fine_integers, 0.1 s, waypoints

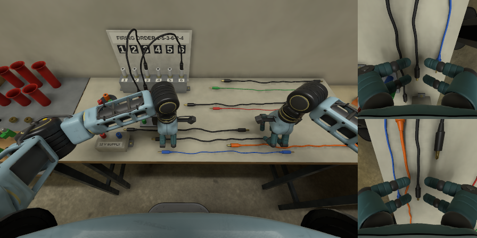R 394 -337 38, 0 0 -100, 100 0 0, 22, tips 19 -19 109, 19 19 109, -19 19 109, -19 -19 109. L 392 36 38, 0 0 -100, -100 0 0, 21, tips 19 19 109, 19 -18 109, -19 -19 109, -19 18 109. Base. Head 0 57. Camera 123 -1 571, 54 0 -84, 0 -100 0
39384,-33705,3792,-22144,-22236,-20,2187,1854,-1903,10937,1857,1904,10885,-1857,1852,10923,-1857,-1904,10913,39211,3579,3807,-22224,22197,-53,2065,1855,1855,10895,1857,-1830,10901,-1857,-1894,10895,-1857,1824,10902,0,0,0,16,9931

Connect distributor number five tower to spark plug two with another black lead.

39387,-34094,3208,-22184,-22191,-19,2232,1855,-1983,10953,1857,1938,10910,-1857,1938,10905,-1857,-1946,10932,39211,3592,3375,-22226,22218,-93,1436,1855,1496,10893,1857,-1485,10901,-1857,-1533,10896,-1857,1479,10902,9,-16,0,-5,9931
